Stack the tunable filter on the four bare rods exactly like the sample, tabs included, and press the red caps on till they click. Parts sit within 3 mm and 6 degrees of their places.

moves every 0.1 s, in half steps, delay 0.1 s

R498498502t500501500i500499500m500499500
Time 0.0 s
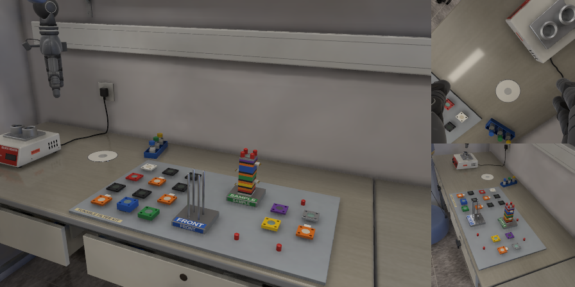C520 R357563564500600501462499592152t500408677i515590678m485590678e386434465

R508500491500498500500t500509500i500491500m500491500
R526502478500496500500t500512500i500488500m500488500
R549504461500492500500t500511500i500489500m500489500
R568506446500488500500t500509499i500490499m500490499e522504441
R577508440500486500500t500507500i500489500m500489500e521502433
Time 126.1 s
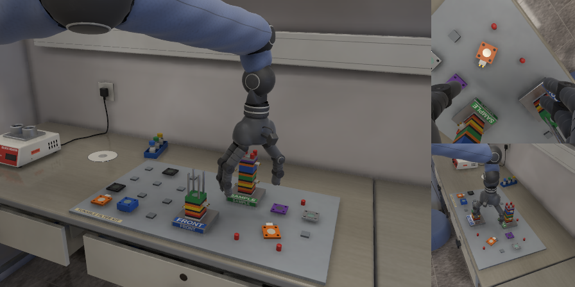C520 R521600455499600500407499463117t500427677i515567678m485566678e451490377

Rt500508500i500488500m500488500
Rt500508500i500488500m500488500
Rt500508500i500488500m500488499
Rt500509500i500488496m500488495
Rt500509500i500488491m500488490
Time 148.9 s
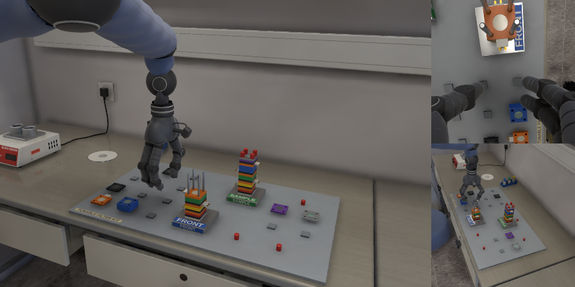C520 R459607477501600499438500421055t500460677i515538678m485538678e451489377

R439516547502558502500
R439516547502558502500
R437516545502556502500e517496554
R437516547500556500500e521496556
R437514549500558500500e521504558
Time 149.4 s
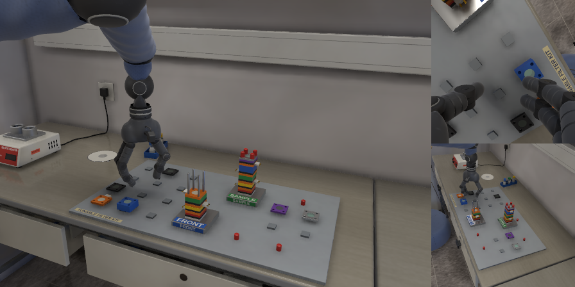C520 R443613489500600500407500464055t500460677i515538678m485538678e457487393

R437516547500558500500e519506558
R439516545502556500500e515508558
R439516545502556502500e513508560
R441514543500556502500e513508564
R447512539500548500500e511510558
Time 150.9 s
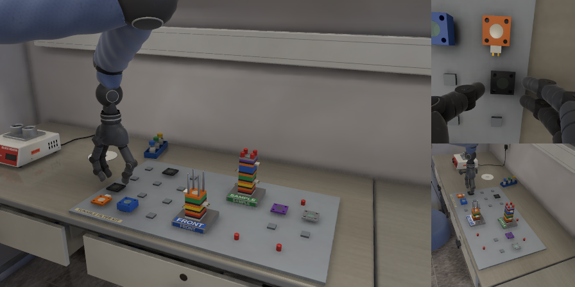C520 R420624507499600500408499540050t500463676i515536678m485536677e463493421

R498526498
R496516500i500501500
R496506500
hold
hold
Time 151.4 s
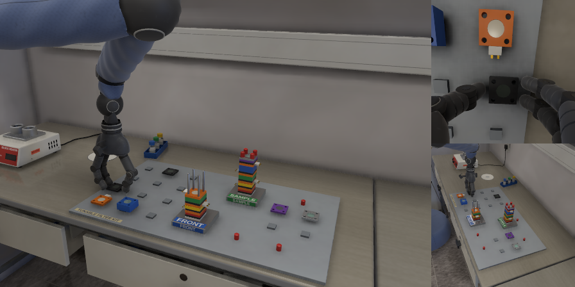C520 R420630507500600500408500540051t500462677i515536678m485536678e463496422

R498500500500502500500t500505500i500495500m500495500
Re500498496
hold
Rt500506500i500495500m500495500
Ri500495500m500495500
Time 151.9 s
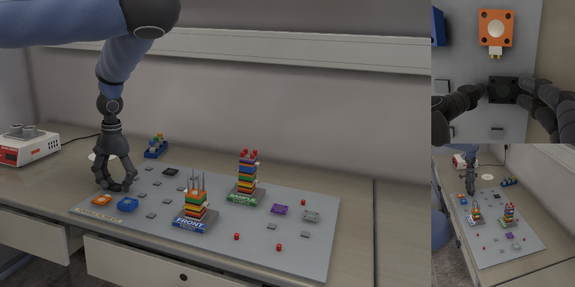C520 R420630507500600500409500541045t500464677i515531678m485532678e463495423

Rt500506500i500495500m500495500
R496502500t500506499i500495500m500495500
Rt500503499i500499500m500499500
Rt500506498i500497499m500497499
Rt500507498
R498490498
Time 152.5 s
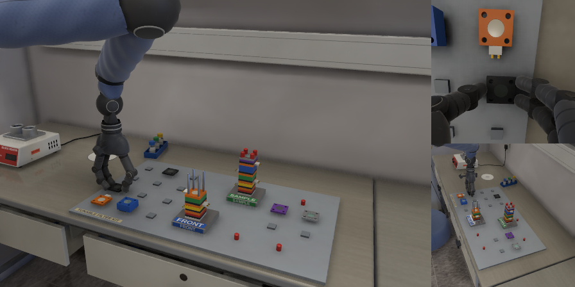C520 R420630507500600500409500541041t500465677i515528678m485528678e463495423

R500470498500498500500i500497499
R510444492502490500500m500496499
R526426479500480500500e489462436
R543426467500468500500e482462424
R559438459500456500500
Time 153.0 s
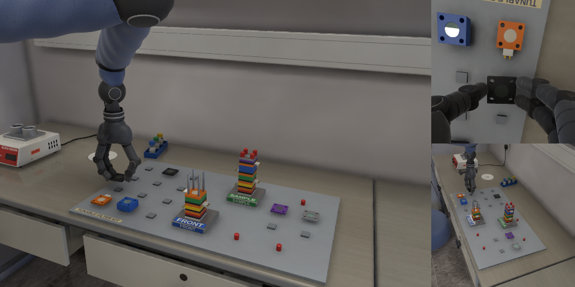C520 R426616503500600501404500527040t500466677i515528678m485529678e460487411

R571450452500450500500
R575458450498448500500
R575460448498448498500e476494425
R575458450498448498500
R573456450500448498500
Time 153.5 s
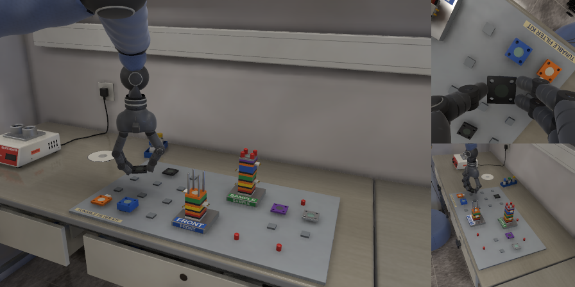C520 R446604489499600500402499479040t500466677i515528678m485529678e454485387

R573458448500448498500
R575460448498448498500e479502446
R575460450498448498500e481500458
R573458450498446498500e481502458
R573460448498446498500e483506464
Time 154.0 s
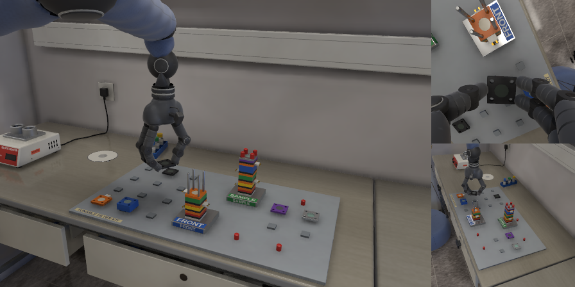C520 R467594475499600500424499435040t500466677i515528678m485529678e448486372

R573464450498448498500e485506468
R569474452498450498500e490506478
R559488459498458498500e492506482
R543504471500470498500
R524508483500482498500
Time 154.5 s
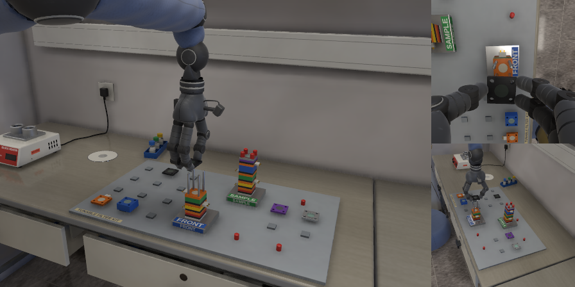C520 R483589464499600500455500411040t500466677i515528678m485529678e445488366

R506502494498492498500
hold
R498496502
hold
R496502500
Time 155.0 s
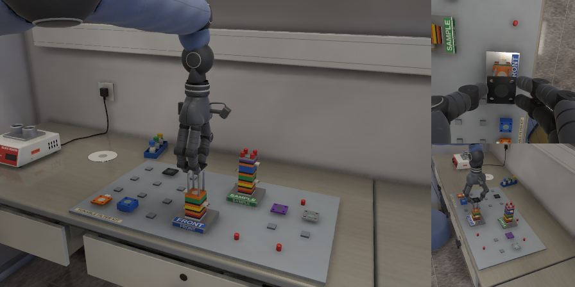C520 R486590462499600499460499408040t500466677i515528678m485529678e445488365

R496508500500502498500
R496510500
R496508500500502500500
R496508500
R498508500
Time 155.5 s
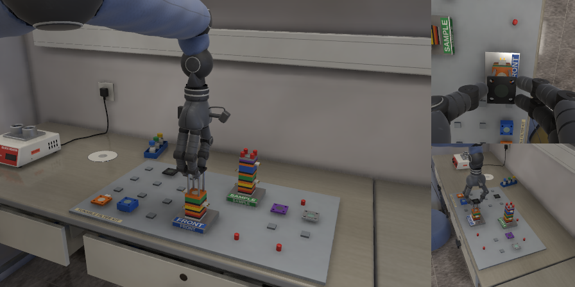C520 R486593462499600499459499409040t500466677i515528678m485529678e445489365

R498506500
hold
hold
hold
R496512500
R496530500
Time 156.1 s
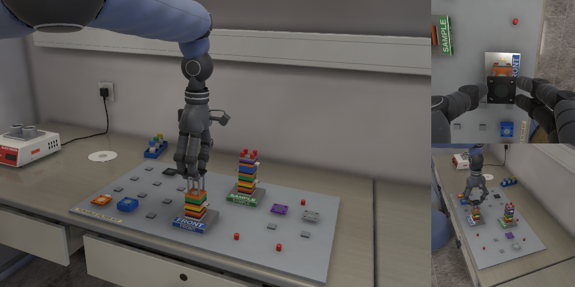C520 R486595462500600499459499409040t500466677i515528678m485529678e446490366

R496544500
R498552500e506510508
R498544500
R496526500
R494510500
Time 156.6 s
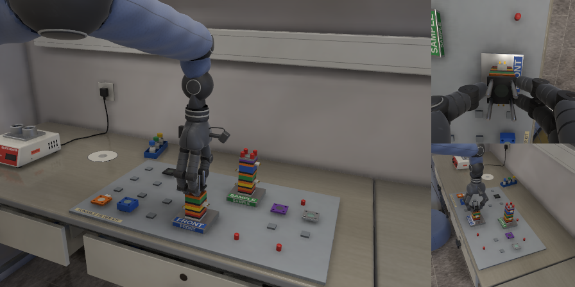C520 R486606462499600499459499409040t500466677i515528678m485529678e447492367

R496500500
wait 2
Rt500504499m500497499
Rt500501500i500499500m500499500
Rt500499500i500501500m500501500
Rt500498500i500502500m500502500
Rt500497500i500504500m500504500
Rt500496500i500505500m500505500
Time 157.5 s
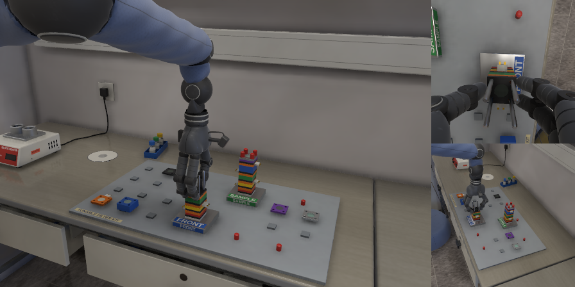C520 R486608462500600499459499409043t500464677i515530678m485530678e447493367

Rt500496500i500508500m500507500
R498496500t500498500
hold
hold
R494494502
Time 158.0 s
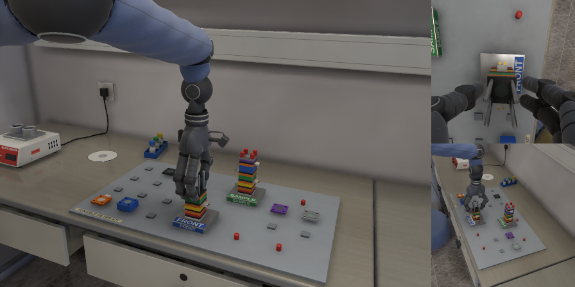C520 R486608462500600499459499409055t500460677i515538678m485537678e447493367

R482484504
R464478509
R436492519
R413512528
R403524530e506502510
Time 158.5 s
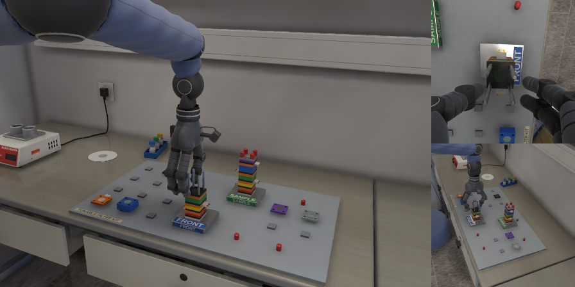C520 R476607465500600499459499409055t500460677i515538678m485538678e447493367

R399528530e508500514
R401530530e512502522
R401530530e515504526
R403528528502498502500e515504534
R407528528e515504536
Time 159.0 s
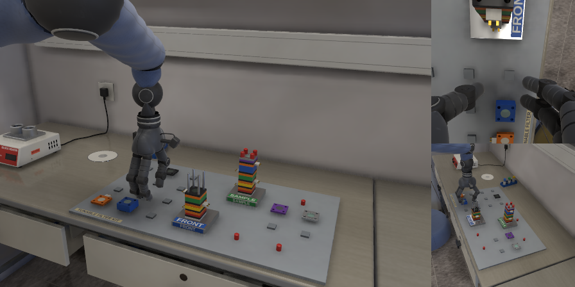C520 R449615473500600499459499409055t500460677i515538678m485538678e451492375

R424520522e513506530
R448514515e508518516
R474504507e502516502
R490500500e498512494
Re498506492
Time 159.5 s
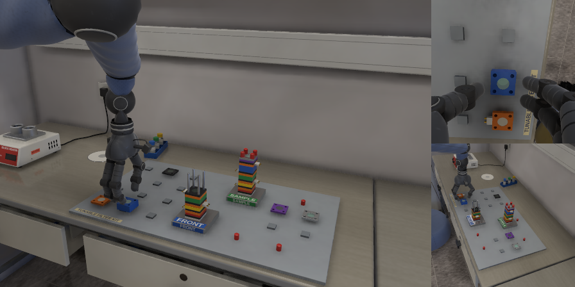C520 R435620478500600500459500409055t500460677i515538678m485538678e453494380

hold
hold
hold
hold
R500512500t500502500i500498500m500498500
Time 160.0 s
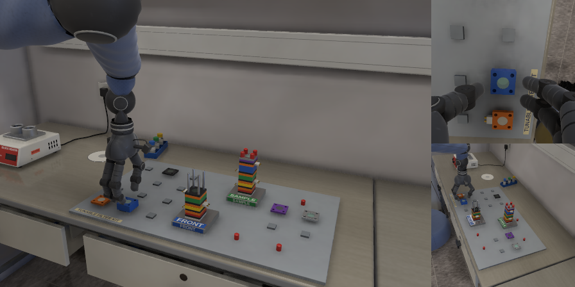C520 R435620478500600500460500409055t500460677i515538678m485538678e453494380

R502526500t500505499i500496499m500496499
R502532500t500502500i500498500m500498500e502530498
R500528500m500501500e502536494
R498522500t500498500i500501500m500501500e500534494
R498514500m500501500e500514498
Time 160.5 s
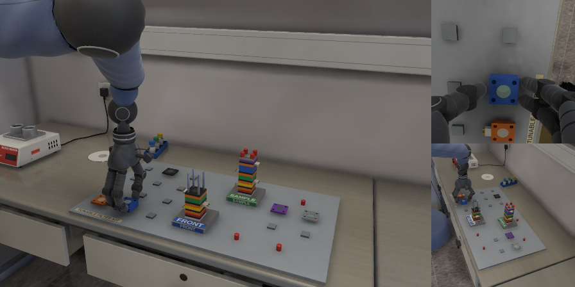C520 R436628478499600500460499409051t500463677i515536678m485536678e454500381

Rt500499500e498510494
hold
hold
hold
Rt500504500i500496500m500496500
Rt500505500
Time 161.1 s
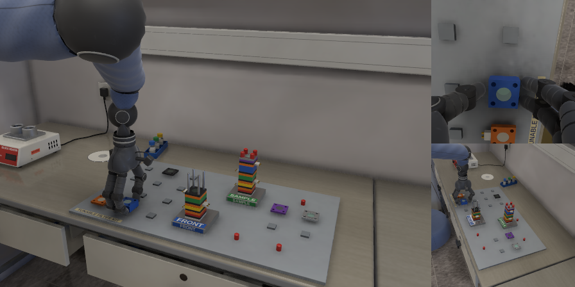C520 R436629478500600500460500409051t500462676i515536678m485536678e454501381

Ri500496500m500496500
Rt500505500i500496500m500496500
Rt500505500i500496500m500496500
Rt500505500i500496500m500496500
Rt500501500i500499500m500499500
Rt500504498i500497499m500497499
Rt500507498i500495499m500495499
Rt500508498m500494499
R498494500t500508498i500494499m500494499
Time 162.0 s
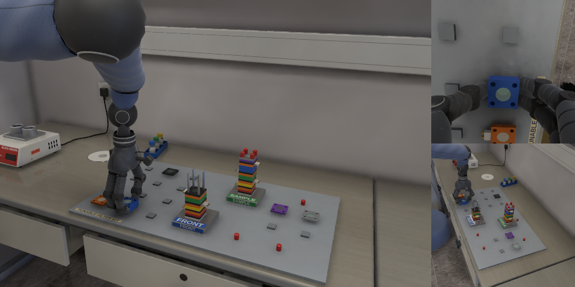C520 R436629478500600500460500409040t500468676i515531678m485531678e454501381

R500472500
R504446498m500493498
R520422492
R542410487e477474461
R562410481
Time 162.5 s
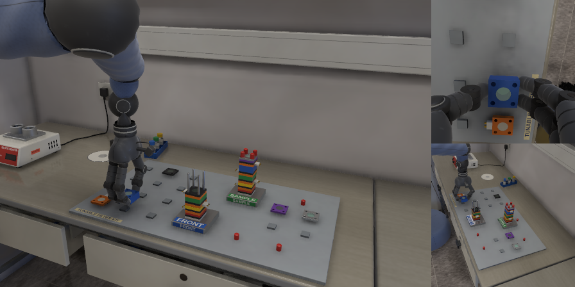C520 R440616476500600500460500409040t500469676i515531678m485531678e451496374

R574420478498500500500
R579426476
R581428476
R577434476e488482480
R575442476e490468490
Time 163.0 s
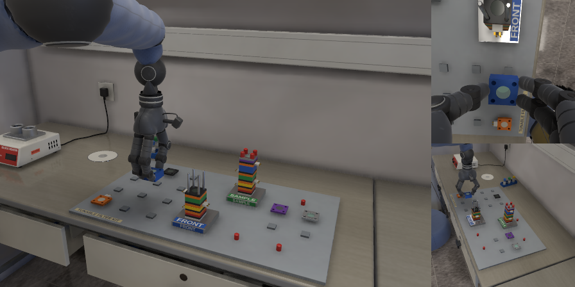C520 R460596470499600500460500409040t500469676i515531678m485531678e446493365

R579452474e490464492
R587468472e494474500
R581484474e498488502
R562502481e502498504
R534508487
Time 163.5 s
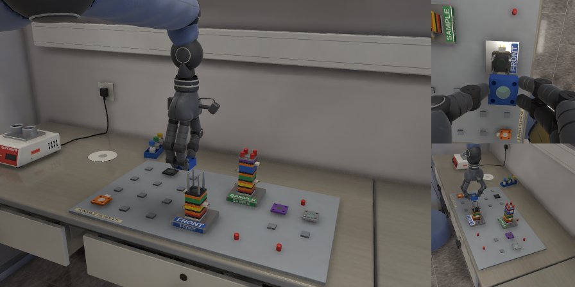C520 R482588463498600500460499409040t500469676i515531678m485531678e445487365

R510502496
hold
hold
R498496500500500498500
hold
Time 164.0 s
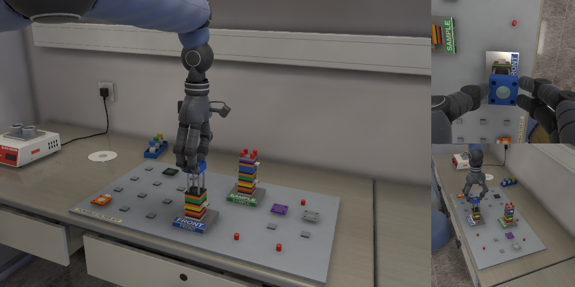C520 R485589462499600500460499409040t500469676i515531678m485531678e445487365

R496496502
R496496504500496500500
R498498506500494500500
R498502504
R498506500
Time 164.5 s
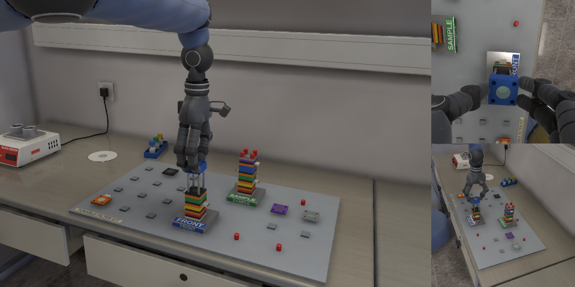C520 R486590463500600500462500407040t500469676i515531678m485531678e445487366

R496508500
R496506500
R496502500
hold
hold
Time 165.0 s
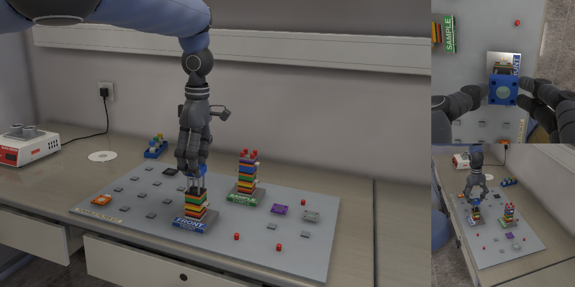C520 R486592463500600500462500408040t500469676i515531678m485531678e445488366

R498498500
R498510500
R496524500
R496538500
R496546500
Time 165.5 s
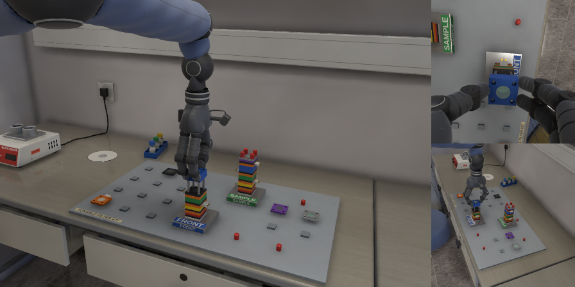C520 R486597463500600500462499408040t500469676i515531678m485531678e446489366

R496540500
R496526500e502504502
R496510500
hold
hold
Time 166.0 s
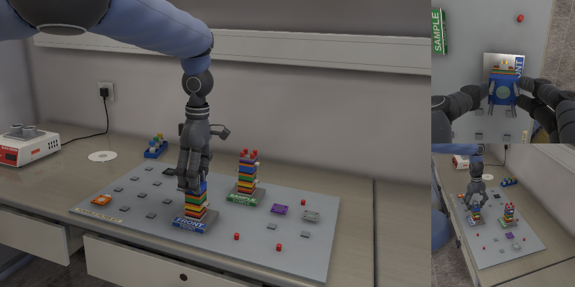C520 R486604463500600500462500408040t500469676i515531678m485530678e446490367

Rt500506499i500495499m500496500
Rt500502500i500498500m500499500
Rt500499500i500501500m500501500
Rt500498500i500502500m500502500
Rt500497500i500504500m500503500
Rt500496500i500505500m500504500
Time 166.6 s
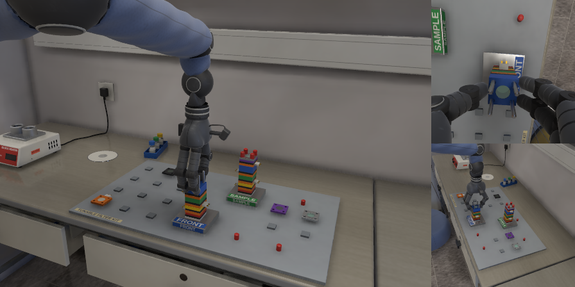C520 R486604463500600500462500408044t500466677i515533678m485532678e446491367

Rt500494500i500505500m500505500
hold
Rt500497500m500503500
hold
R494494502
R484484504500508500500
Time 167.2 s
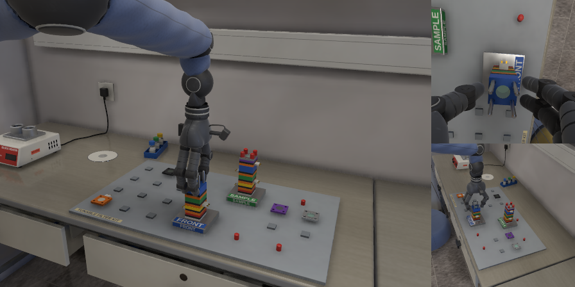C520 R486604463500600500462500408055t500461677i515538678m485538678e446491367

R468476511500518500500
R444486517500534500500
R423504524500546500500
R415518526500552500500
R413522528500556500500e506502512
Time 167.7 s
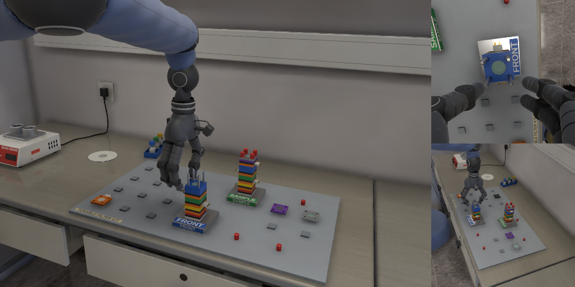C520 R473603467500600500437500422055t500461677i515538678m485538678e447492367

R413522528500556502500e508498518
R411520530500554502500e512504522
R411522528500554502500e512502522
R411522528502554502500
R413522528500554502500
